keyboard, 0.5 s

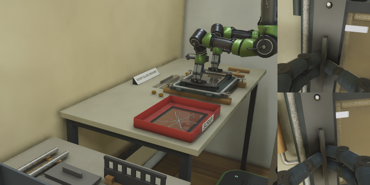R 486 479 1906, -5 99 -10, -51 -11 -85, 0, tips 0 -8 144, 12 8 146, -12 8 146. L 334 480 1653, -5 99 -10, 51 11 85, 0, tips 0 7 144, 12 -9 146, -12 -9 146. Base. Camera 578, 1 32 95, 100 -2 0

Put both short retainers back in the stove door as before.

R> f8 L> f8 thumb 0 0 1 index 0 1 -1 middle 0 1 -1
